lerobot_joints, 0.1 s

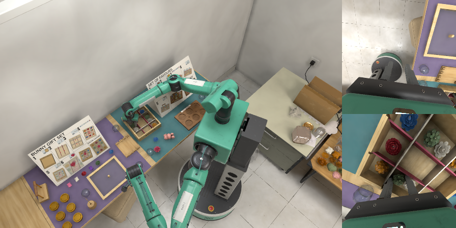R joints 75 5 -88 63 -103 84 129, 667 43 32, -1 1 -100, -94 -34 1, 36. L joints 95 96 -95 134 90 -91 102, 356 440 178, -1 0 -100, 90 -44 -1, 35. Torso joints 648. Base. Camera -29 740 1630, 25 -48 -84, -90 -44 -2
{"right_j1.pos": 75.0, "right_j2.pos": 4.8, "right_j3.pos": -87.7, "right_j4.pos": 62.9, "right_j5.pos": -103.3, "right_j6.pos": 83.9, "right_j7.pos": 128.8, "right_grip.pos": 33, "left_j1.pos": 95.4, "left_j2.pos": 95.6, "left_j3.pos": -95.2, "left_j4.pos": 133.7, "left_j5.pos": 89.8, "left_j6.pos": -90.9, "left_j7.pos": 102.3, "left_grip.pos": 32, "t1.pos": 648.3, "forward.pos": 0.0, "left.pos": 0.0, "turn_left.pos": 0.0}

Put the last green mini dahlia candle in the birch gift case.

{"right_j1.pos": 75.0, "right_j2.pos": 4.9, "right_j3.pos": -87.7, "right_j4.pos": 63.0, "right_j5.pos": -103.4, "right_j6.pos": 83.8, "right_j7.pos": 128.9, "right_grip.pos": 0, "left_j1.pos": 95.5, "left_j2.pos": 95.6, "left_j3.pos": -95.2, "left_j4.pos": 133.7, "left_j5.pos": 89.8, "left_j6.pos": -90.9, "left_j7.pos": 102.3, "left_grip.pos": 32, "t1.pos": 648.3, "forward.pos": 0.0, "left.pos": 0.0, "turn_left.pos": 0.0}
